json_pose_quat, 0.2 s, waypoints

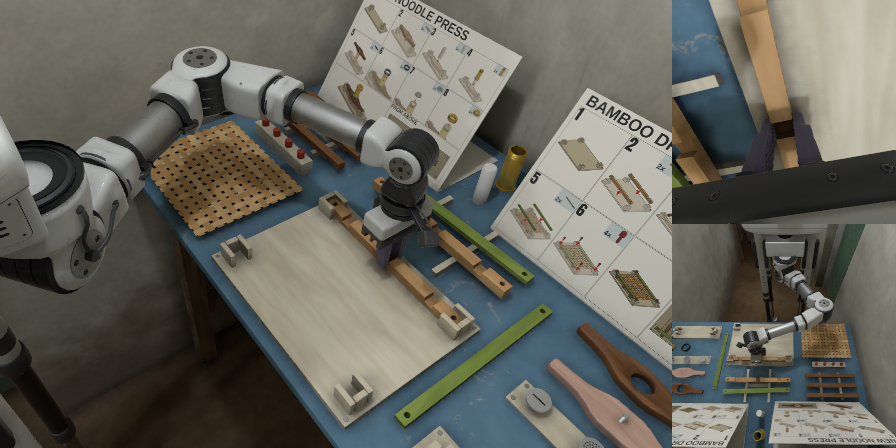R 711 -138 31, 0 1 -100, -100 0 0, 21. Base. Camera 218 -552 739, 47 53 -71, 79 -61 7
{"arm": {"position": [0.711, -0.138, 0.031], "rotation": [0.006, -0.708, 0.707, 0.004], "gripper": 0.021}, "base": [0.000, 0.000, 0.000]}

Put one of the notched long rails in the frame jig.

{"arm": {"position": [0.711, -0.138, 0.028], "rotation": [0.001, -0.707, 0.707, 0.002], "gripper": 0.036}}
